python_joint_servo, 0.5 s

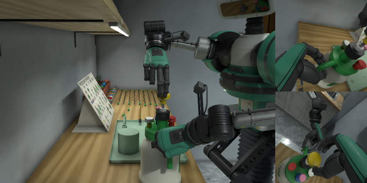R joints 105 20 -87 96 104 -59 -5, 417 123 321, -1 0 -100, 15 99 0, 47, tips 15 16 125, 23 77 126, 6 78 125, -10 40 66, -22 39 59. L joints 9 85 -24 117 126 -34 12, 410 199 182, -23 -78 -58, -97 16 16, 20, tips 13 -30 124, 24 -64 126, 6 -65 125, -10 -41 59, -22 -41 53. Torso joints 284. Base. Camera 622 859 474, -17 -96 -20, -98 17 1
right.servo_j([1.835, 0.346, -1.510, 1.674, 1.810, -1.033, -0.088])
right.gripper.move(0.047)
right.move_thumb(0.015, 0.016, 0.125)
right.move_index(0.023, 0.077, 0.126)
right.move_middle(0.006, 0.078, 0.125)
right.move_ring(-0.010, 0.040, 0.066)
right.move_little(-0.022, 0.039, 0.059)
left.servo_j([0.159, 1.482, -0.413, 2.044, 2.203, -0.587, 0.203])
left.gripper.move(0.020)
left.move_thumb(0.013, -0.030, 0.124)
left.move_index(0.024, -0.064, 0.126)
left.move_middle(0.006, -0.065, 0.125)
left.move_ring(-0.010, -0.041, 0.059)
left.move_little(-0.022, -0.041, 0.053)
torso.move(0.284)
base.move(0.000, 0.000, 0.000)

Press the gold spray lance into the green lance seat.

right.servo_j([1.922, 0.635, -1.547, 1.906, 1.734, -1.036, 0.172])
right.move_thumb(0.015, 0.015, 0.125)
right.move_middle(0.006, 0.078, 0.126)
right.move_ring(-0.010, 0.040, 0.065)
left.servo_j([0.158, 1.483, -0.412, 2.044, 2.205, -0.587, 0.201])
left.gripper.move(0.021)
left.move_thumb(0.014, -0.029, 0.124)
left.move_ring(-0.010, -0.041, 0.064)
left.move_little(-0.022, -0.040, 0.058)
